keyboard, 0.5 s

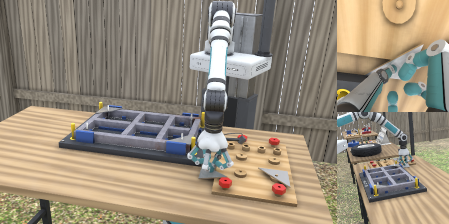R 159 597 1019, 1 100 0, -85 1 -52, 20, tips 0 0 147, 26 -8 108, 16 22 109, -16 22 109, -26 -8 108. Base. Camera 597, 1 35 94, 100 -2 0

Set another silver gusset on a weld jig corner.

> a20 f4 s17
